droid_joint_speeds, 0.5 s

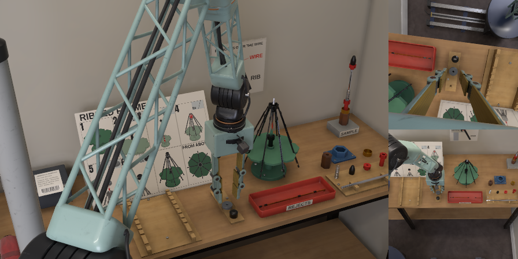R joints -47 50 108 0 22 -42, 537 544 64, 0 0 -100, -100 2 0, 44. Torso joints 162. Camera 8 -562 1036, 31 80 -52, 93 -37 -1

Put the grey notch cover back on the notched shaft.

[0.00, 0.06, -0.01, 0.00, -0.06, 0.00, 0.75, 0.000]
